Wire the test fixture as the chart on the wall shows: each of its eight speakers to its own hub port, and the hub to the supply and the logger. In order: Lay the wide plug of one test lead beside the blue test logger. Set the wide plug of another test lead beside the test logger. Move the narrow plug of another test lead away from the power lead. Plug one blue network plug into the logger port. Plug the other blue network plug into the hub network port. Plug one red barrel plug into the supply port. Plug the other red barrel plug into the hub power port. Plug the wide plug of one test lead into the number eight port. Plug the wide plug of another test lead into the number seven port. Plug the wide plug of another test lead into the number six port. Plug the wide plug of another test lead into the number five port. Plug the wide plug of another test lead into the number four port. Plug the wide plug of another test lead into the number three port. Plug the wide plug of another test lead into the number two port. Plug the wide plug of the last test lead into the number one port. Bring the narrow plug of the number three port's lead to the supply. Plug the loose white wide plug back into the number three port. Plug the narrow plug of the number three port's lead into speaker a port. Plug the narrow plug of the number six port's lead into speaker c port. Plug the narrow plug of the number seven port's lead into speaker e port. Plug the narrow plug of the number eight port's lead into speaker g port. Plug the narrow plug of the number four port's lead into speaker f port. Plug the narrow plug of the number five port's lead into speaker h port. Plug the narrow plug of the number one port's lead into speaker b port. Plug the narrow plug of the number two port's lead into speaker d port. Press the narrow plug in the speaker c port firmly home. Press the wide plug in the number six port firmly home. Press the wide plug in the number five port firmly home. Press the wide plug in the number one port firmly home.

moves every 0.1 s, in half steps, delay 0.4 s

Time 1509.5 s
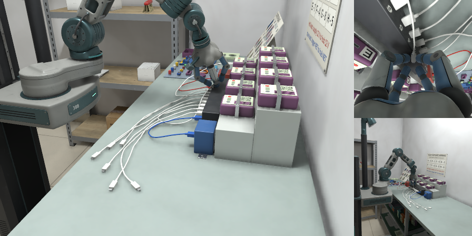C526 R536594526533591526485477596026t500478657i522500657m500522657r478500657e457493513

Rt500505500i495500500m500495500r505500500
Rt500501500i495500500m500495500r505500500
Rt500500499i499500500m500495500r505500500
Ri500500499m500495500r506500500
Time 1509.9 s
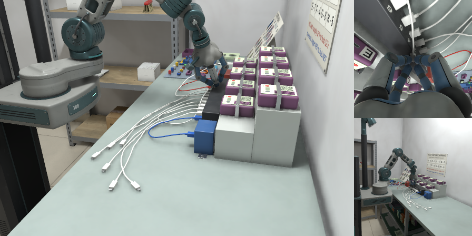C526 R536594526533591526485477596014t500484658i517500658m500517657r484500658e457493513

Rm500494499r506500499
Rt500505498i493500497m500494496r506500496
Rt500508496i488500495m500490493r510500493
Rt500510495i485500493m500487491r513500491
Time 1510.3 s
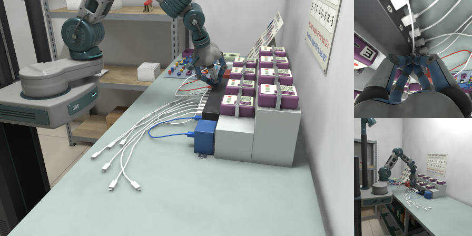C526 R536594526533591526485477596008t500485658i514500658m500512658r489500658e457493513

Rm500487493
Rr512500493
hold
hold
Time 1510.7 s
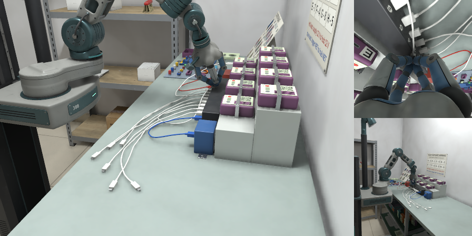C526 R536594526533591526485477596006t500485658i514500658m500510657r490500658e457493513

R493498496502506501500
R486494493501512503500
R475490487500522504500
R464486482499530506500
R460484477501534507500
R458482476503536508500
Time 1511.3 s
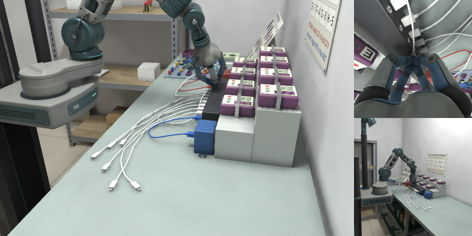C526 R535594525533591526488477597005t500485658i514500658m500510657r491500657e455492513

R458484476503538508500
R457482478502538510500
R463476476502538510500
R471466474502536510500
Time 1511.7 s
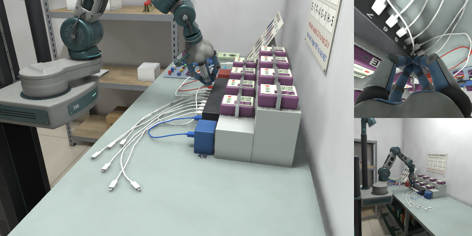C526 R529591522534592520507476597005t500485658i514500658m500510657r491500657e449489515

R485454472499536511500
R501446471498536513500
R515456472499536515500
R520476470499536515500
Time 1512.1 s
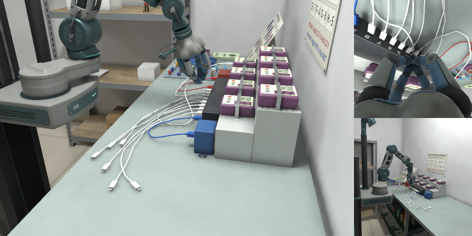C526 R519586516533594511539476589005t500485658i514500658m500510657r491500657e437486518

R522506471499536515500
R521530472500534513500t500509496i487500493m500490494r510500494
R521546477501530512500t500508497i488500494m500491495r509500495
R521554481502526510500t500507497i489500495m500492496r508500496
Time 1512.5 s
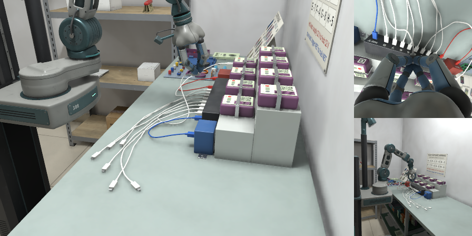C526 R519577509526597502563481575005t500486658i514500658m500510657r491500657e438485518

R522552487501518507500t500505497i492500496m500495497r505500497
R526546489500510504500
R522534491t500505498r506500497
R515526497e517518502
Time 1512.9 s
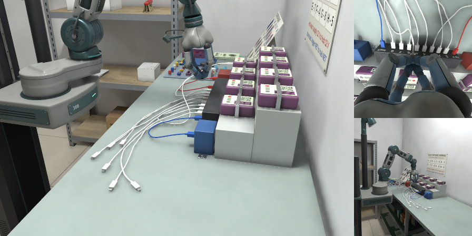C526 R523582504517598498579487560005t500486658i514500658m500510657r490500657e447488516

R505518498e508512502
R500512500
R501508498
R501506498
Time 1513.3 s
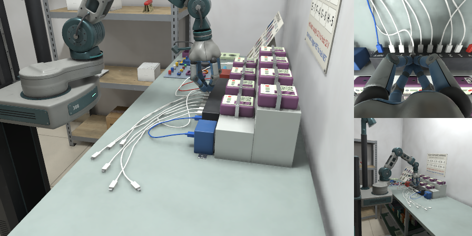C526 R528593502513599497585491552006t500486658i514500658m500511657r490500657e458494514

hold
hold
Rt500507497i490500495m500492496r508500496
Rt500497499i502500500
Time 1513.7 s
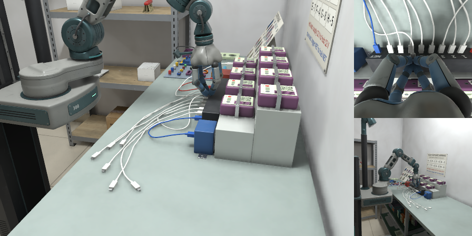C526 R529595502513599497585490552006t500486658i514500658m500511657r490500657e458495514

hold
hold
Rt500497499i502500500
Rt500497499i502500500
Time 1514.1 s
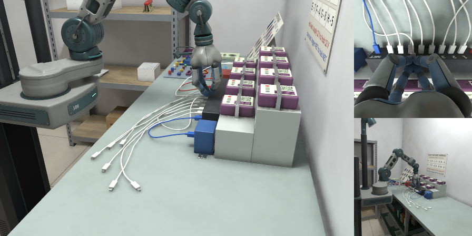C526 R529595502513599497585490552006t500485658i514500658m500510657r490500657e458495514

Rt500497499i502500500
Rt500495501i502500500
Rt500494501i502500500
Rt500494502i502500500
Rt500494501i502500500
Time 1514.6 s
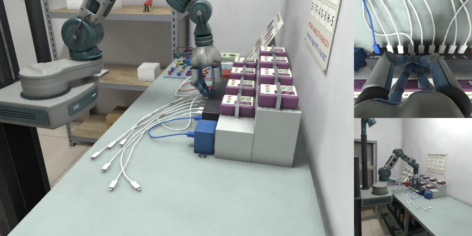C526 R529595502513599497585490552010t500481656i516500658m500510657r490500657e458495514

Ri502500500
Rt500498500i502500500
Ri502500500
Ri502500500
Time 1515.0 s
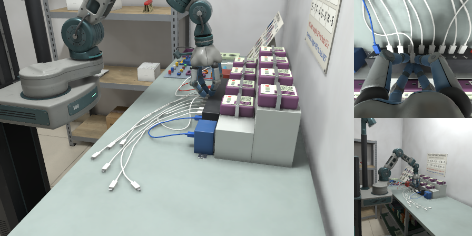C526 R529596502513599497585490552016t500475657i518500658m500510657r490500657e459495514

Ri502500500
Ri502500500
R500500500500500496500i502500500
R497500501498500490500i502500500
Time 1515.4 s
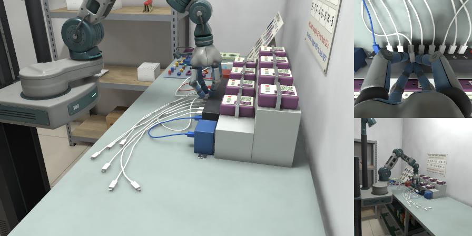C526 R529596502513599497585490552020t500471658i520500658m500510657r490500657e459495514

R495502502496500482500i502500500
R495502502493500474500i502500500
R493502501492500467500i502500500
R490502502491500464500i502500500
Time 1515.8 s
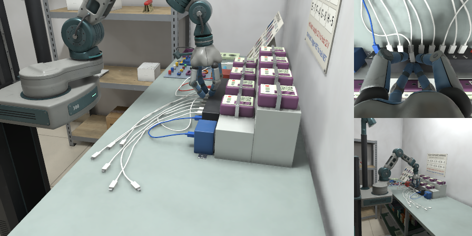C526 R529596502514599497585489552020t500471658i523500658m500510657r490500657e458494514

R492504503491500464500
R494504504490502466500
R495504502491502473500
R495502502494500481500
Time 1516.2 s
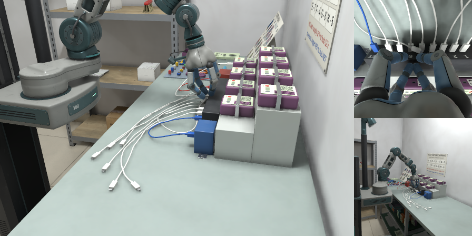C526 R528596502532595493581477553020t500471658i525500658m500510657r490500657e450492517

R498502499498500490500
R501500498500500496500
R500500500
hold
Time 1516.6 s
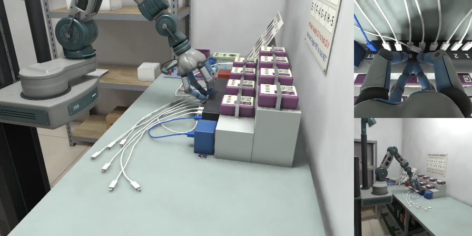C526 R527597502553584487574461555020t500471658i526500658m500510657r490500657e444490520

hold
R500498500
R500494500
R498488499500500504500
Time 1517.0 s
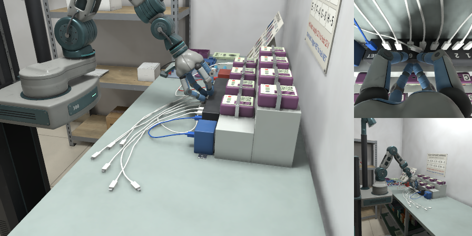C526 R527597502557581486572458555020t500471658i526500658m500510657r490500657e443490520

R497482501502500510500
R495480504505500516500
R493480505506500523500
R493482505508500529500
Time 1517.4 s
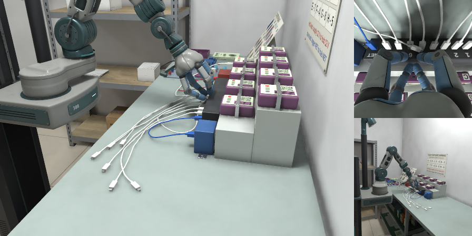C526 R527596502557581486572459555020t500471658i526500658m500510657r490500657e442490520

R492484507509500531500
R490486506507500530500
R491486504506500528500
R494488504506500523500
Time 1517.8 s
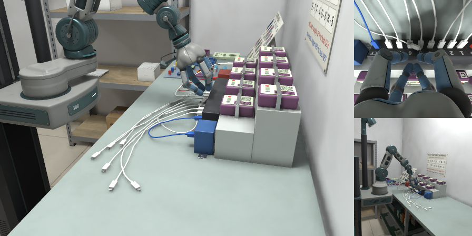C526 R525592503545589489578467554020t500471658i526500658m500510657r490500657e441488520

R496494503505500516500
R499498502502500510500
hold
hold
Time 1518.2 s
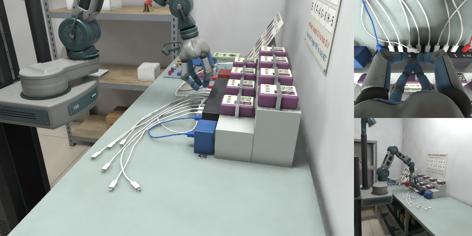C526 R523589505524597494583482552020t500471658i526500658m500510657r490500657e446489518

hold
hold
hold
hold
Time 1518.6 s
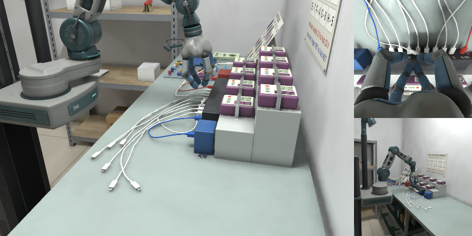C526 R523588505520598495584486552020t500471658i526500658m500510657r490500657e447489518

Rt500504501i497500500m500503500r497500500
hold
Rt500504501i497500500m500508503r492500503
Rt500504501i497500500m500508503r492500503
Rt500504501i497500500m500508503r492500503
Rt500505501i497500501m500508503r492500503
Rt500507499i497500500m500508502r492500502
Rt500508498i497500500m500508502r492500502
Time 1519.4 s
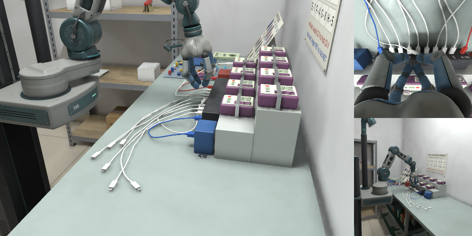C526 R523588505520598495584486552021t500475659i523500658m500516659r485500659e447489518

Rt500507498i497500500m500508502r492500502
Ri497500500m500508502r492500502
Ri497500500m500508502r492500502
Ri497500500m500508502r492500502
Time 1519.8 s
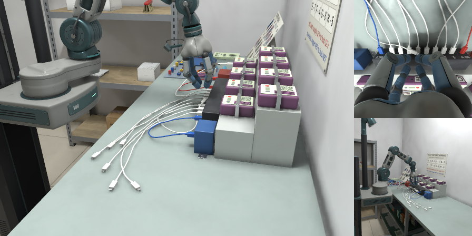C526 R523588505520598495584486552024t500481660i520500658m500524662r476500662e447489518

R498500499501500498500i497500500m500508501r492500501
R497500501500502496500i496500499m500508501r492500501
R497502501498506490500m500508501r492500501
R496504503493512483500m500508501r492500501
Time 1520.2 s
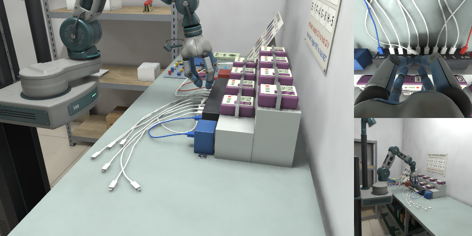C526 R523588505520598495584486552028t500488658i516500658m500535664r466500664e447489518

R496506503489516477500m500508501r492500501
R494506504490518472500m500509501r491500501
R495508502489520469500m500509500r491500500
R495508502484522469500m500509500r491500500
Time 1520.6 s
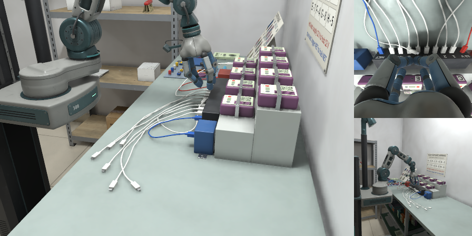C526 R522589505525597493585482550037t500488658i513500658m500544666r456500666e444488519

R494508504483522471500m500509500r491500500
R495508506482520473500m500509500r491500500
R495508504483518476500m500509499r491500499
R496506503488514480500m500509499r491500499
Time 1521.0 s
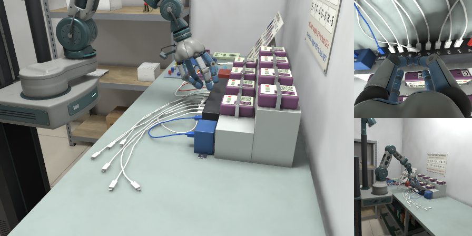C526 R522590505540590483586469541046t500488658i513500658m500553667r447500667e439488523

R497502501491508487500m500509499r491500499
Rm500509499r491500499e498510513
R500500500498502499500m500508498r492500498
Rm500508498r492500498
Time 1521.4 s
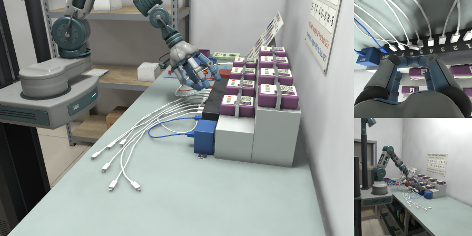C526 R521591505553578466584457533057t500488658i513500658m500564666r437500666e437490530

Rm500508498r492500498
Rm500503499r497500499
Rm500503499r497500499
Rm500503499r497500499
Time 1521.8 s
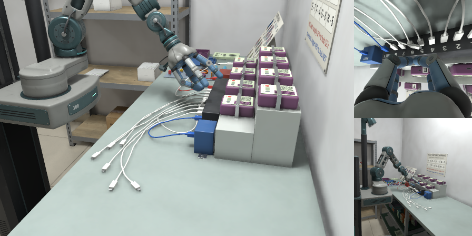C526 R521591505556573461583453531067t500488658i513500658m500574665r426500665e437491533

Rm500503499r497500499
Rm500503499r497500499
Rm500503499r497500499
Rm500503499r497500499
Rm500503499r497500499
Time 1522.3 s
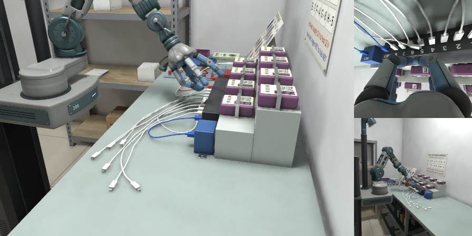C526 R521591505556573461583453531076t500488658i513500658m500584662r417500662e437491533

Rm500503499r497500499
Rm500503499r497500499
Rm500503499r497500499
Rm500503499r497500499
Rm500503499r497500499
Rm500503499r497500499
Rm500503499r497500499
Rm500503499r497500499
Rm500503499r497500499
Rm500503499r497500499
Rm500503499r497500499
Rm500503499r497500499
